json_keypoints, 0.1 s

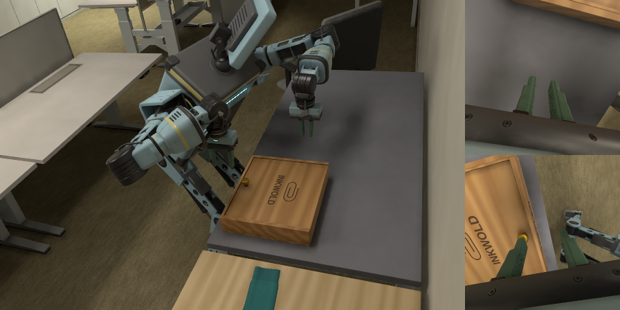R 345 -297 177, -1 0 -100, -96 -30 1, 50. L 457 64 113, 0 1 -100, -96 -28 -1, 20. Base. Camera 1150 -1135 1017, -55 61 -57, 79 59 -13
{"right": {"points": [346.3, -297.1, 297.3, 378.9, -286.9, 177.0, 311.7, -307.8, 177.6]}, "left": {"points": [456.7, 63.5, 233.4, 437.9, 58.7, 113.3, 476.7, 70.1, 113.5]}, "base": [0.0, 0.0, 0.000]}

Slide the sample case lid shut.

{"done": true}
